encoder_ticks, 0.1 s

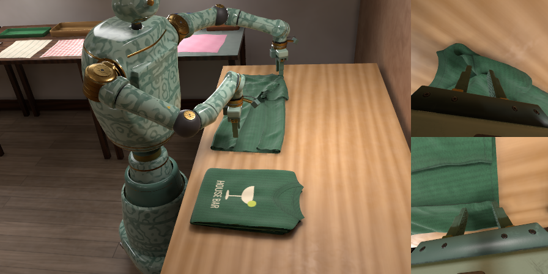R joints 72 -3 -84 86 103 -116 108, 393 91 68, 0 0 -100, 30 -95 0, 53. L joints 50 83 -57 73 115 -89 -129, 392 630 74, 0 0 -100, 59 -81 0, 35. Torso joints 317. Base. Camera 990 -1181 993, -42 72 -56, 89 44 -10
2868,2013,1092,3026,3217,725,3276,53,2618,2987,1401,2879,3357,1037,583,35,317,0,0,2048

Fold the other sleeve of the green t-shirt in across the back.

2872,2025,1087,3050,3227,721,3291,53,2631,2965,1408,2886,3340,1017,570,33,318,0,0,2048
